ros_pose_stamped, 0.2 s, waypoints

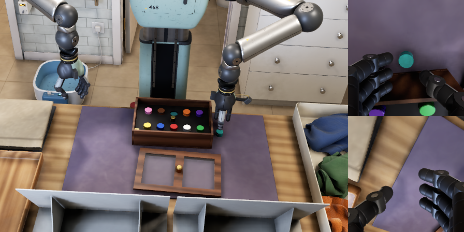R 396 -338 185, 0 0 -100, -50 87 0, 35, tips 0 -27 145, 23 26 147, 0 26 147, -23 25 147. L 403 216 81, -1 0 -100, 98 -21 -1, 36, tips 0 27 145, 23 -26 147, 0 -26 147, -23 -26 147. Base. Camera 1822 -46 1314, -76 4 -65, 1 100 6
right_pose: {position: {x: 0.3962, y: -0.3380, z: 0.1847}, orientation: {x: -0.258, y: 0.966, z: 0.001, w: 0.003}}
right_gripper: {position: 0.0354}
right_thumb: {thumb_x: 0.0000, thumb_y: -0.0271, thumb_z: 0.1446}
right_index: {index_x: 0.0230, index_y: 0.0256, index_z: 0.1469}
right_middle: {middle_x: 0.0000, middle_y: 0.0260, middle_z: 0.1472}
right_ring: {ring_x: -0.0230, ring_y: 0.0254, ring_z: 0.1468}
left_pose: {position: {x: 0.4026, y: 0.2161, z: 0.0813}, orientation: {x: -0.777, y: -0.630, z: 0.004, w: 0.003}}
left_gripper: {position: 0.0356}
left_thumb: {thumb_x: 0.0000, thumb_y: 0.0274, thumb_z: 0.1450}
left_index: {index_x: 0.0230, index_y: -0.0259, index_z: 0.1466}
left_middle: {middle_x: 0.0000, middle_y: -0.0259, middle_z: 0.1467}
left_ring: {ring_x: -0.0230, ring_y: -0.0259, ring_z: 0.1469}
base: {forward: 0.0000, left: 0.0000, turn_left: 0.000}

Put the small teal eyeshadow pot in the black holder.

right_pose: {position: {x: 0.3965, y: -0.3382, z: 0.1845}, orientation: {x: -0.258, y: 0.966, z: 0.001, w: 0.002}}
right_index: {index_x: 0.0230, index_y: 0.0257, index_z: 0.1468}
right_middle: {middle_x: 0.0000, middle_y: 0.0258, middle_z: 0.1470}
right_ring: {ring_x: -0.0230, ring_y: 0.0256, ring_z: 0.1467}
left_pose: {position: {x: 0.4024, y: 0.2152, z: 0.0599}, orientation: {x: -0.778, y: -0.628, z: 0.003, w: 0.001}}
left_thumb: {thumb_x: 0.0000, thumb_y: 0.0271, thumb_z: 0.1451}
left_index: {index_x: 0.0230, index_y: -0.0256, index_z: 0.1465}
left_middle: {middle_x: 0.0000, middle_y: -0.0258, middle_z: 0.1467}
left_ring: {ring_x: -0.0230, ring_y: -0.0260, ring_z: 0.1469}
base: {forward: 0.0001, left: -0.0001, turn_left: 0.000}
